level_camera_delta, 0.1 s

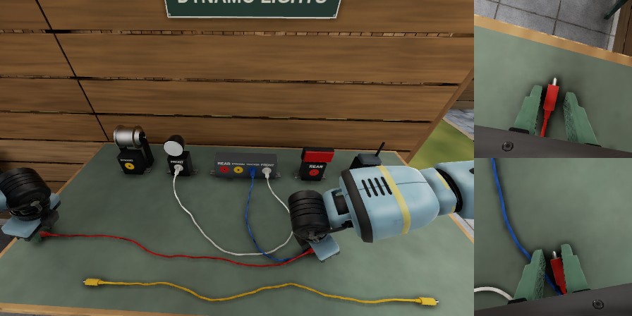R 219 524 252, 39 91 14, 33 0 -95, 22. L -549 522 289, -42 91 2, 3 -1 100, 28. Base. Camera 539, 0 65 76, 100 0 0

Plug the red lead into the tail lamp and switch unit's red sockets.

R487500495500500500500 L500501500500500500500 B500500500
